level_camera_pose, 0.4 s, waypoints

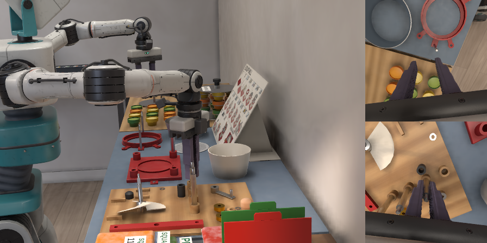R 4 497 1311, 0 100 0, 55 0 83, 13. L -161 393 1993, 0 100 0, -89 0 -45, 40. Base. Camera 571, -1 26 97, 100 4 0
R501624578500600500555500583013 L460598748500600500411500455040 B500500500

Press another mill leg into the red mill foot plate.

R500615579500600500555500583000
